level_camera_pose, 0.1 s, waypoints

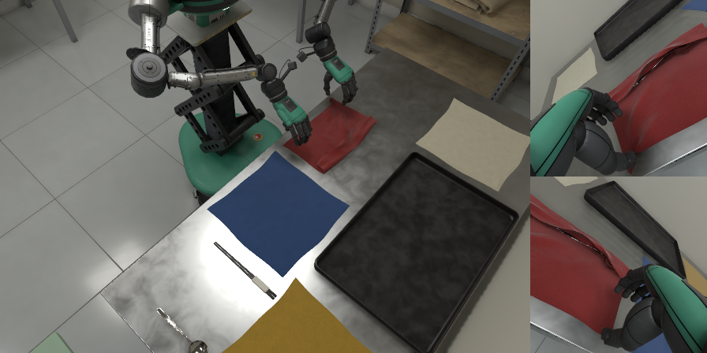R 99 987 859, 6 100 -6, 73 -9 -67, 56, tips 15 12 124, 21 82 125, 4 82 126, -13 83 122, -28 85 109. L 242 985 1019, 5 100 -7, -73 9 68, 56, tips 15 -12 124, 21 -82 125, 4 -82 126, -13 -83 122, -27 -85 110. Base. Camera 1042, 0 82 57, 100 0 0
R525747465506600494573491433056t500500500i500500500m500500500r500500500l500500500 L561746505505600493427509568056t500500500i500500500m500500500r500500500l500500500 B500500500

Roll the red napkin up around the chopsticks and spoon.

R521747468516598485572479434060t500497500i500502500m500501500r501501500l501501500 L558747507515598484429522567060t500502500i500498500m500498500r500499500l500498500
